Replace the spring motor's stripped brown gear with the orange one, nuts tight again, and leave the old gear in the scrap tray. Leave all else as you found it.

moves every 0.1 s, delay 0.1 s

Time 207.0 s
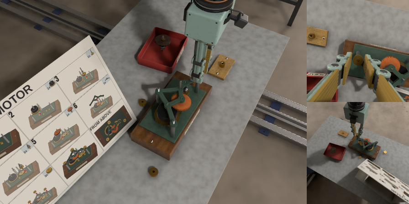C554 R532669406500600500463500407032e535500488

R500500500500459500500
R500500500500459500500
R500500500500458500500
R500500500500458500500
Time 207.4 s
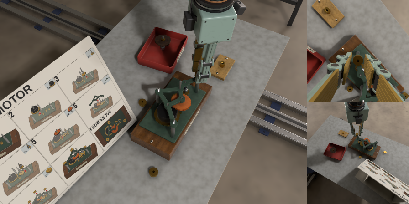C554 R532669406500600500522500403032e535500488

R500500500500458500500
R500500500500458500500
R500500500500458500500
R500500500500458500487
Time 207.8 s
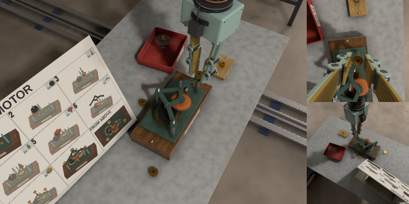C554 R532669406500600500575500433032e535500488

R500500500500468500500
R500500500500483500500
R500500500500494500500
hold
